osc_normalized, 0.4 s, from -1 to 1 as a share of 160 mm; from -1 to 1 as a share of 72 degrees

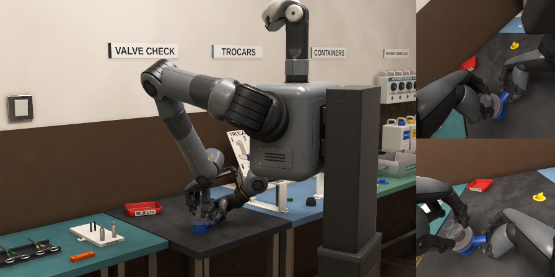R 429 -145 20, 17 70 -69, 89 -42 -21, 5, tips 16 32 122, 25 62 125, 6 45 64, -14 43 56. L 438 -96 71, -1 -1 -100, -91 40 0, 25, tips 17 -25 123, 25 -66 124, 6 -67 124, -14 -43 56. Base. Camera -494 1283 574, 54 -83 -15, -84 -54 -1

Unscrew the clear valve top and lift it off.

[0.000, 0.000, 0.000, 0.000, 0.000, 0.000, 1.00, 0.000, 0.000, 0.000, 0.000, 0.000, 0.000, 0.000, 0.000, 0.000, 0.000, 0.000, 0.000, -0.003, 0.005, -0.001, 0.002, -0.001, 0.028, 0.39, -0.012, 0.108, 0.024, 0.007, -0.064, 0.012, 0.000, -0.056, 0.012, 0.000, 0.000, 0.000, 0.000, 0.000, 0.000]
